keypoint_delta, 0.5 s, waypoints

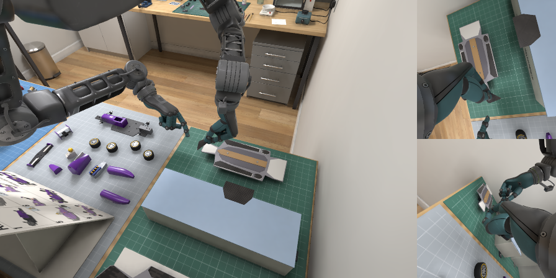R -147 556 532, 1 89 -45, 93 -17 -33, 0, tips 33 78 95, 28 109 122, 6 40 64, -10 38 58. L -10 511 461, -69 73 3, -73 -69 0, 0, tips 15 -41 125, 17 -51 126, 7 -45 63, -10 -43 55. Base. Camera 1470, -2 74 67, 100 2 0

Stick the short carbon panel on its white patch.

R516504494t500500500i500500500m500500500r500500500 L500529496520508561520507553t503486495i502513495m500500500r500500500 B500500500
